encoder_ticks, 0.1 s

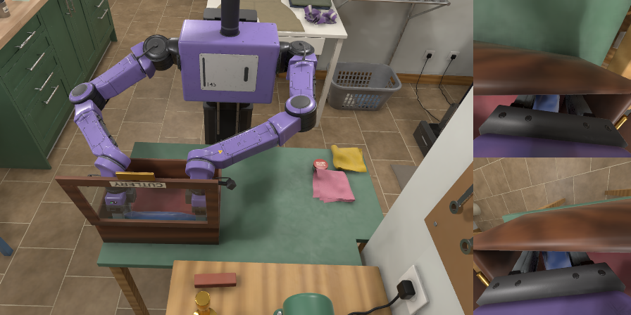R joints 56 56 122 95 -86 -98 -26, 579 -307 38, 26 0 -97, -97 -1 -26, 54. L joints 89 1 79 66 -76 -87 5, 577 -68 38, 26 0 -97, 97 1 26, 54. Torso joints 758. Base. Camera 1131 8 931, -68 2 -73, -1 100 4
2688,2680,3433,3132,1070,928,1748,54,3055,2055,2947,2802,1187,1056,2104,54,758,0,0,2048

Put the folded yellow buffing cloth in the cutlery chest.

2701,2689,3435,3147,1090,909,1760,54,3071,2060,2950,2818,1203,1043,2115,54,758,0,0,2048
